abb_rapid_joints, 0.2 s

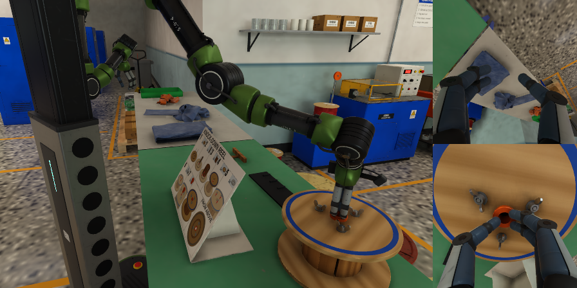R joints 78 31 50 41 -81 85, 269 -753 966, 0 0 -100, -98 -18 0, 14, tips 0 -16 145, 12 15 146, -12 15 146. L joints 22 -11 134 -43 -96 -111, 365 422 1156, 21 15 -97, -20 97 11, 46, tips 0 32 146, 12 -31 146, -12 -31 146. Torso joints 843. Base. Camera -415 -905 1385, 70 61 -36, 66 -75 1
T_ROB_R: MoveAbsJ [77.8,30.9,49.6,40.7,-81.3,85.3], vmax, fine, tool0;
T_ROB_R: g_MoveTo 14.1;
T_ROB_R: Set_thumb [0.0,-15.8,145.0];
T_ROB_R: Set_index [11.5,15.2,146.3];
T_ROB_R: Set_middle [-11.5,15.5,146.2];
T_ROB_L: MoveAbsJ [21.6,-11.4,134.3,-43.0,-96.5,-111.2], vmax, fine, tool0;
T_ROB_L: g_MoveTo 45.6;
T_ROB_L: Set_thumb [0.0,31.9,145.8];
T_ROB_L: Set_index [11.5,-30.9,146.1];
T_ROB_L: Set_middle [-11.5,-30.9,146.1];
Set_torso [843.3];
Set_base [0.0,0.0,0.0];

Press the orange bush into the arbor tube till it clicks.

T_ROB_R: MoveAbsJ [77.8,32.0,45.5,40.9,-79.0,83.4], vmax, fine, tool0;
T_ROB_R: g_MoveTo 14.7;
T_ROB_R: Set_thumb [0.0,-16.3,145.3];
T_ROB_R: Set_index [11.5,15.6,146.4];
T_ROB_R: Set_middle [-11.5,15.8,146.6];
T_ROB_L: MoveAbsJ [21.1,-11.3,134.4,-43.4,-96.8,-111.1], vmax, fine, tool0;
T_ROB_L: g_MoveTo 45.8;
T_ROB_L: Set_index [11.5,-31.0,146.1];
T_ROB_L: Set_middle [-11.5,-31.0,146.1];
Set_base [0.0,0.1,0.0];
